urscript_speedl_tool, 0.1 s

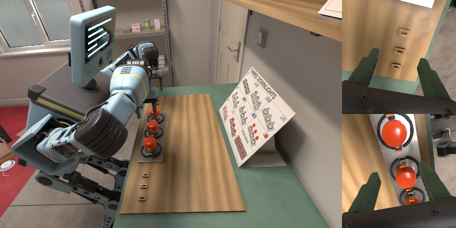R -139 452 647, 0 100 0, -100 0 3, 60. L -132 502 987, -1 100 0, -100 -1 3, 60. Base. Camera 643, -5 57 82, 100 8 0

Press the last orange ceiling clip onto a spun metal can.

halt
